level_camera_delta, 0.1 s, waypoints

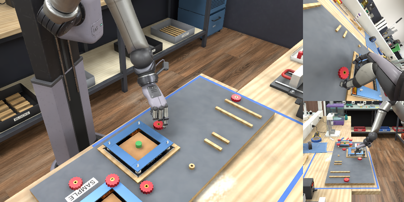R 22 605 688, 0 100 0, 44 0 -90, 41, tips 13 2 105, 13 75 105, 5 37 63, -8 34 56. Camera 660, 0 61 79, 100 0 0

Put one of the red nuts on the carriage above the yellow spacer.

R500506500500500500478t500505500i500494500m500500499r500500499
